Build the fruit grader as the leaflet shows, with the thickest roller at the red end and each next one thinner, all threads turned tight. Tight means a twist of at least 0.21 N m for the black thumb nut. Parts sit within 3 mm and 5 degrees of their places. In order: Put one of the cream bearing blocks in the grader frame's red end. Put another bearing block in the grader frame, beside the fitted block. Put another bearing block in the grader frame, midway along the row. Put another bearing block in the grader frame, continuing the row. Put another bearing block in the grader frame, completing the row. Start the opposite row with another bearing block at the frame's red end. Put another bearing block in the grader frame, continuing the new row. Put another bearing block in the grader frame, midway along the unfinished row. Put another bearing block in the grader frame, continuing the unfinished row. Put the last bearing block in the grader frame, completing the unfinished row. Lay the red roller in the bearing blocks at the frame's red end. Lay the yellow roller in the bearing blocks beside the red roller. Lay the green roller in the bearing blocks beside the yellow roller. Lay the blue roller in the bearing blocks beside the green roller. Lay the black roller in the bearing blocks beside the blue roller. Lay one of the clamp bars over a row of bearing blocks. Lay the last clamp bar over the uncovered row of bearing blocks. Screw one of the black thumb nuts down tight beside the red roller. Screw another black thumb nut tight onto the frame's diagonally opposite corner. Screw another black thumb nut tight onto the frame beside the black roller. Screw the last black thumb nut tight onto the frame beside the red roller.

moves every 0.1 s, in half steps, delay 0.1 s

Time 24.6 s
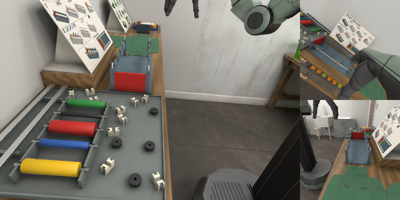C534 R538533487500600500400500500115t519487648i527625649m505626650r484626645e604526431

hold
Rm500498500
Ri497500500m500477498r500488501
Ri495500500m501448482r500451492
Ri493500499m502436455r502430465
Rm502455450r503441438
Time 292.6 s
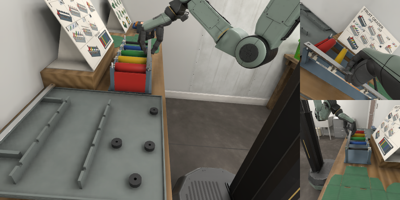C534 R502570457494600505400494503010t520541648i531569650m508570650r486552567e586543395

R502510499
R502510499
R499510498
R499510498
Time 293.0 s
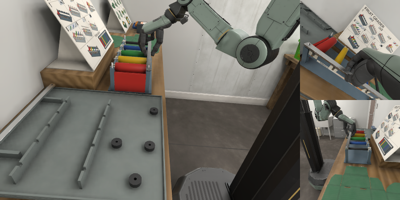C534 R502572457494600505400494503010t520541648i531569650m508570650r486552567e587543395

R500506500
hold
hold
R501504502t502514496i499493498m499493497
Rt499500500i500499500m500499500
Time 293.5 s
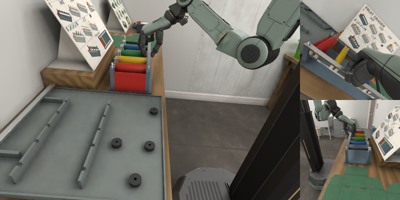C534 R502573457494600505400494502010t520541648i531569650m508570650r486552567e587543394

Rt500499500i500501500m500501500
hold
Rt500500499i500501500m500501500
Ri500501500m500502500
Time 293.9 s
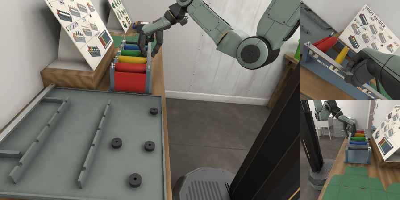C534 R502573457494600505400494502014t519538649i531571650m509571650r486552567e587543394

Rt500496500i500506500m500506500r500500501
Rt500494500i499507500m500509500r500498505
Rt500496500m499509500r500496508
Rt500499500m499507500r500497508
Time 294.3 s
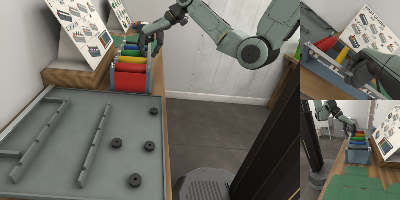C534 R502574457494600505400494502022t519535648i531576650m509575649r487552569e587543394

R500488500t500502501m499505501r500499506
R498466501t500502500r500500505
R485450485t500501500i500499500m500499501
R465444459499500503500m500496500
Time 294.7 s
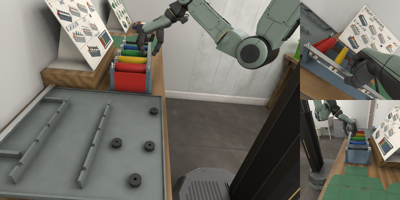C534 R502570457494600505400494503027t519534649i530578650m508582650r487549578e587543395

R443456433
R425480413499500503500
R415496404
R414500402498500505500
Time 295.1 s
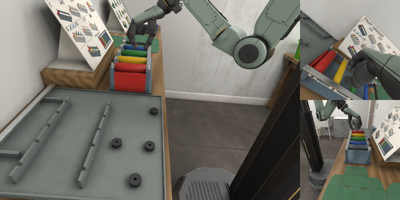C534 R490561443492600505400492503024t519535649i530577650m508578650r487549579e583543393

R414502402
R416502401498500505500
R415502399499500507500
R415502399497500508500
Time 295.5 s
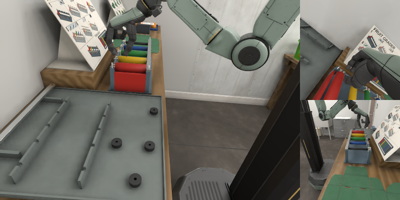C534 R471562422490599504401490503024t519535649i530577650m508578650r487549579e578542389

R414502402
R414502402498498505500
R414502402499498507500
R414502402497500508500
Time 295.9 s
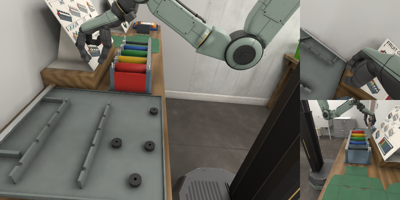C534 R452562400487599503401487503024t519535649i530577650m508578650r487549579e568540386

R416502401497500508500
R416502401
R414502402498500505500
R412502403498500505500
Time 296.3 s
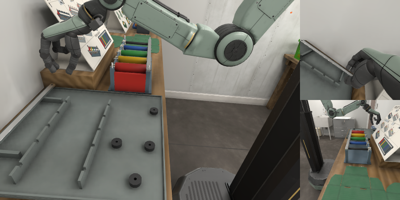C534 R433562378484599502401484503024t519535649i530577650m508578650r487549579e555535380

R420508411500500504500
R431518421500500504500
R451532443
R474544470
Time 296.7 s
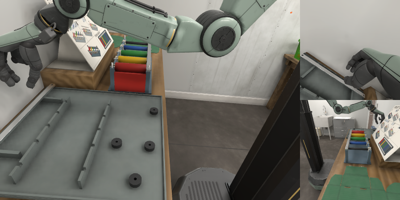C534 R415565358482598501402482503024t519535649i530577650m508578650r487549580e540526372

R490538491
R498518501
R502504504499500503500
hold
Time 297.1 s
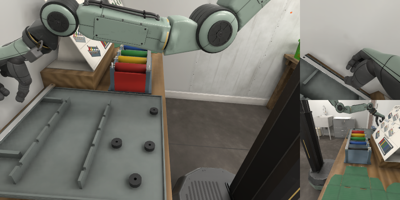C534 R411571353481598501402481503024t519535649i530577650m508578650r487549580e537524370

hold
hold
hold
R498500501
R498500501
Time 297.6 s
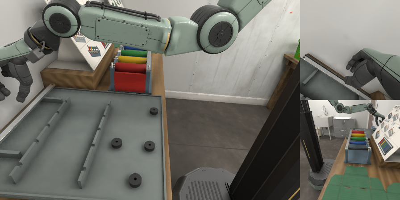C534 R412571354480598501402480503024t519535649i530577650m508578650r487549580e538524370

hold
hold
R497516499
R497532497
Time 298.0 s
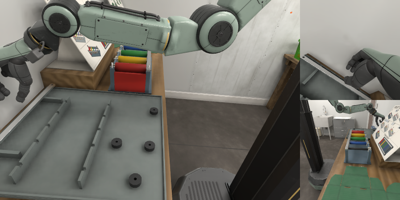C534 R411572354480598501402480503024t519535649i530577650m508578650r487549580e538524370

R497538497
R497540497
R497540497
R497540497501500502500
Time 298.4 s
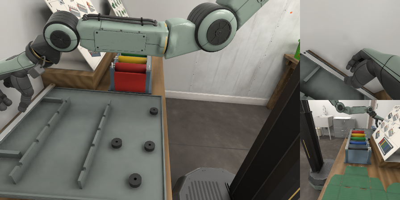C534 R410581353480598501402480503024t519535649i530577650m508578650r487549580e536523370

R496540495
R496540495
R497536497
R499528498
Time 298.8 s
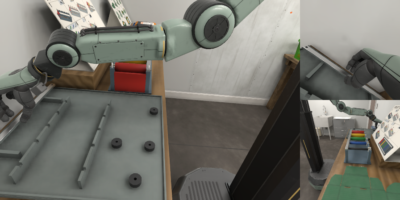C534 R409590352480598501402480503024t519535649i530577650m508578650r487549580e534521369

R499514498
hold
hold
hold
hold
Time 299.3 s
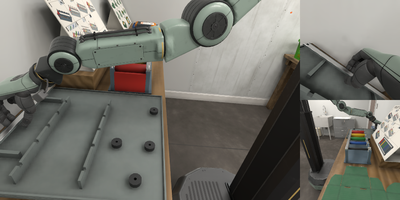C534 R409592352480598501402480503024t519535649i530577650m508578650r487549580e533520368

Rt500503500i500495500m501496500
Rt500505500i500494500m501495500
Ri500494500m500495500
Rt500504500i500498499m500495500
Rt500502500m500495500
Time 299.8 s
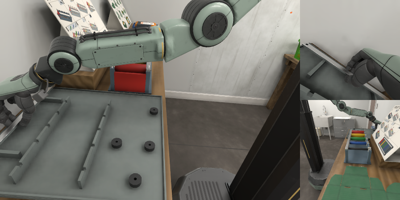C534 R409592352480598501402480503015t519539649i531572651m508573650r487549580e533520368

Rt500501500i500498500m500499500
Rt501510497i499493498m499496497r500500499
Rt502520493i498488496m499491495r500500496
Rt503527490i498486495m499488494
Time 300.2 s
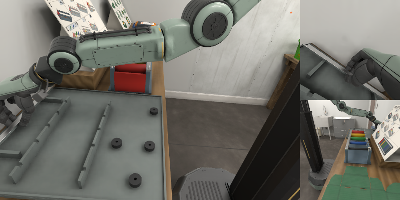C534 R409592352480598501402480503012t519540649i531571650m508571650r487549579e533520368

Rr500500496
R500488500r500500497
R500470500r500500497
R504446500r500501497
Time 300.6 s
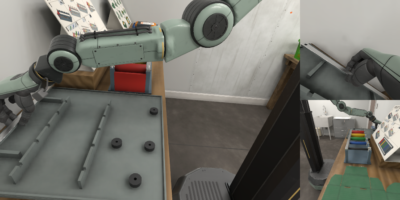C534 R409591352480598501402480503010t519541648i531570650m508571649r487549574e533520369

R513428499
R523424499r500501497
R540430496
R554440494r500501497
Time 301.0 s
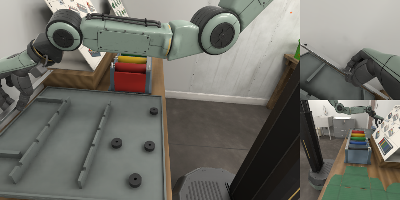C534 R413576352479598501402479503010t519541648i531570650m508571649r487550570e539525369

R565446494
R577450493
R590456492500498496500r500501499
R601462497
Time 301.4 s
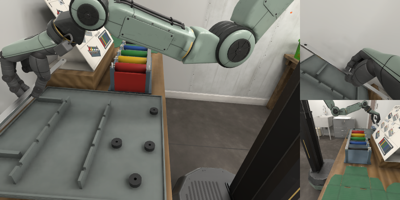C534 R429564350479598501402479503010t519541648i531570650m508571649r487551568e551533370

R606468509
R600478535500500496500
R587488560502500495500
R562496589
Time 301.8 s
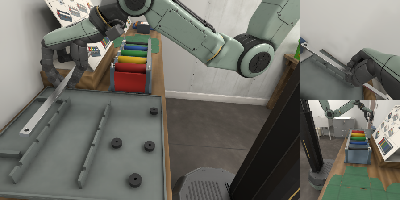C534 R451558355480598501402480503010t519541648i531570650m508571649r486552567e568540373

R540500607500500496500
R526502615500500496500
R520500616502498495500
R520500616
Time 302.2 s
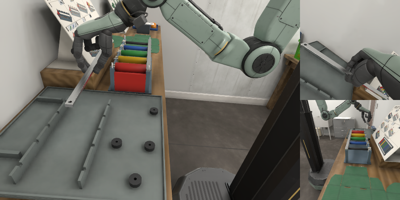C534 R460558378483598501402483502010t519541648i531570650m508571649r486552567e577543379

R520498616501500497500
R521500613501500497500
R519500614503500497500
R517502615
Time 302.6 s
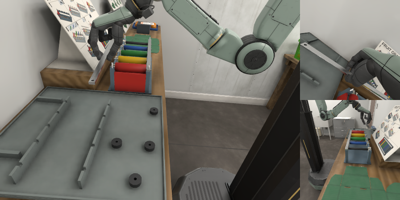C534 R464558404485599501401485501010t519541648i531570650m508571649r486552567e578543385

R513504616
R511504615501502497500
R508508614
R504510614
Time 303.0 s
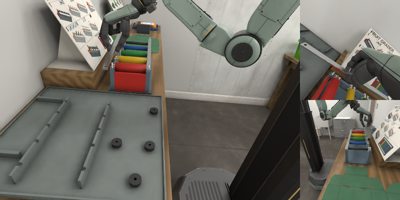C534 R467559430486599501401486501010t519541648i531570650m508571649r486552567e574541393

R500510611504500498500
R500508596
R500508576
R500506556
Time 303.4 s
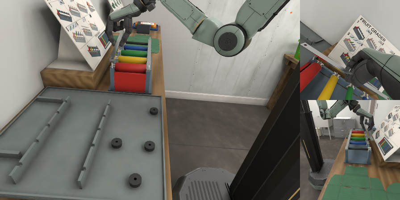C534 R468562452487599502401487501010t519541648i531570650m508571649r486552567e568537404

R501502539
R500500520
R500500504500500500500
hold
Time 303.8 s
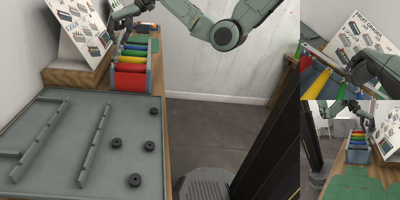C534 R468562460487599502401487501010t519541648i531570650m508571649r486552567e566535409

hold
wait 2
R501498497
hold
hold
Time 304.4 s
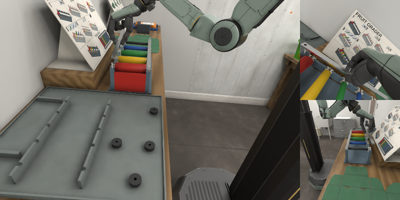C534 R468562460487599502401487501010t519541648i531570650m508571649r486552567e566535408

hold
R499504498499502498500
R499508498499504498500
R498510501499504498500
R500510500498504496500
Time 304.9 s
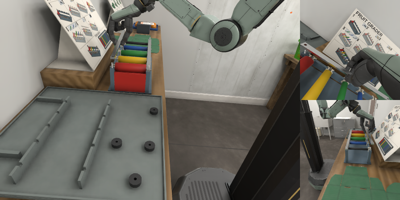C534 R468563459488599502401488503010t519541648i531570650m508571649r486552567e566535408

R500508500
R500508500
R500506500
hold
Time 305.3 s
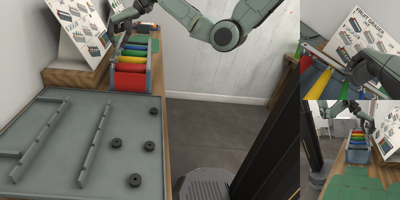C534 R467566459490599501401490504010t519541648i531570650m508571649r486552567e566535408

hold
hold
R500500500
R500504500
R500508500
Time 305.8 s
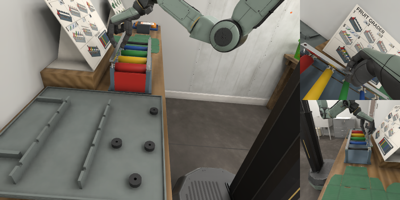C534 R467566459489599501401489504010t519541648i531570650m508571649r486552567e566535408

R502510499t504526490m500490496
R502508499
R500508500
R500510500
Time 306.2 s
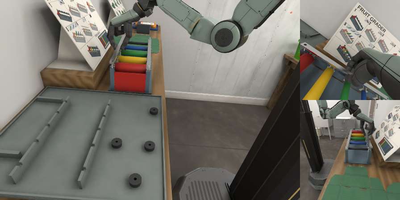C534 R467568459489599501401489504010t519541648i531570650m509571650r486552567e567536408

R500510500
R500508500
R500508500
R500508500
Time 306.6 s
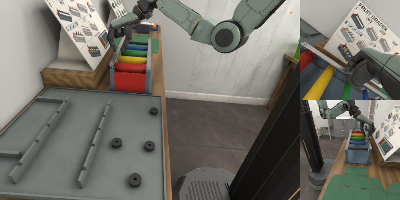C534 R467571459490599501401489504010t520541648i531570650m509571650r486552567e567536407

R500508500
R500510500
R502508499
R501504497
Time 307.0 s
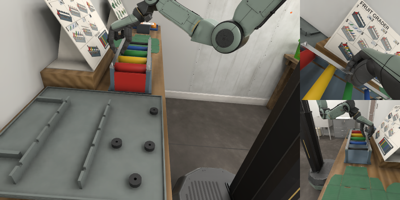C534 R467573459489599501401489504010t520541648i531570650m509571650r486552567e567536407

hold
hold
R500504500t503520493i498490496m499492496
Rt501507498i499497499m500497499
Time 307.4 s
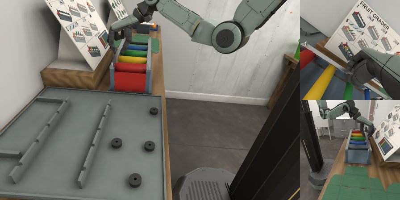C534 R467573459489599501401489504010t520541648i531570650m509571650r486552567e567536407

Rt500499500i500501500m500501500
hold
Ri500501500m500501500
Rt500499500i500501500m500501500
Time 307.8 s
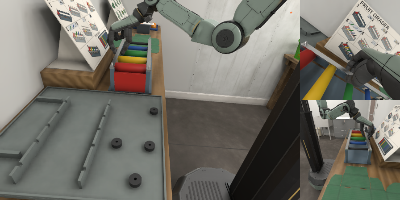C534 R467573459489599501401489504014t519539648i531572650m509573650r486552567e567536407

Rt500497500i500503500m500503500
Rt500495500i500506500m500505500r500499503
Rt500496500i500505500m499504500r500499506
Rt500499500i500502500m499502500r500499506
R500496500r500499507
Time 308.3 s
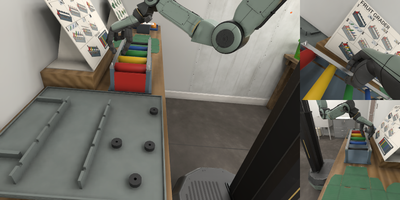C534 R467574459489599501401489504023t519535648i531577650m509577650r487551570e567536407

R500480500r500499506
R500462496r500498505
R505450482
R509452466
